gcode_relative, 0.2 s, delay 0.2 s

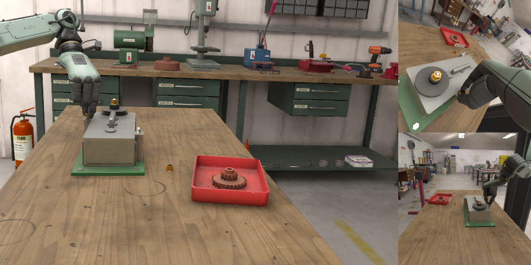R 406 -294 107, 0 0 -100, -71 -71 0, 3, tips 20 40 148, 22 71 151, 9 54 76, -13 52 67. Base. Camera -639 -775 364, 95 15 -26, 17 -98 6

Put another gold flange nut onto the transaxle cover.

G91 G1 X0.7 Y-0.4 Z-0.7 A0.2 B0.0 C8.9 S5.5
M100 (thumb) 0.1 -1.2 0.2
